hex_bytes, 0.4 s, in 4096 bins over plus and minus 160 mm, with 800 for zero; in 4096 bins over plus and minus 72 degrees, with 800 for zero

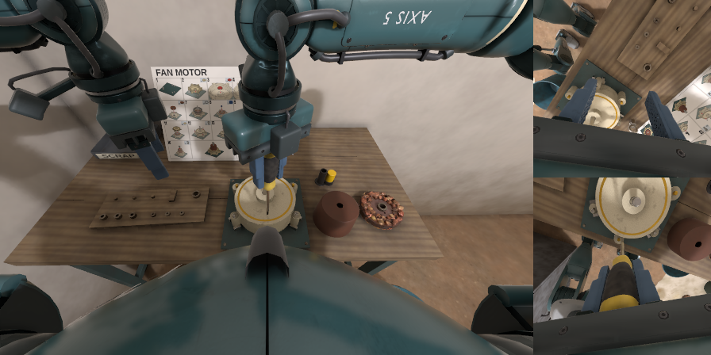R 3 242 208, -1 100 -2, 83 2 56, 29. L -197 239 246, -1 100 0, -43 0 90, 64. Base. Head 0 50. Camera 491, 0 77 64, 100 0 0

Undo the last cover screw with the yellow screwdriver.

49AB27778813806BB6FF138A6DF9027F68047AB6A5800800800800800
